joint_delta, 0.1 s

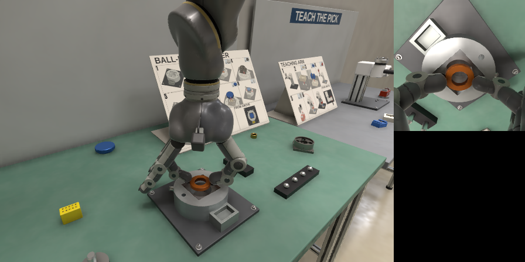R joints -10 38 4 110 -14 37 -53, 555 118 59, 0 0 -100, 49 87 0, 34, tips 0 -29 158, 30 106 172, 0 28 160, -30 106 172. Torso joints 782. Base. Camera 232 264 337, 83 -35 -43, -39 -92 1

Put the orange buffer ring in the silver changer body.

R499510499499501489504485t500505498i500502499m500491497r500502499
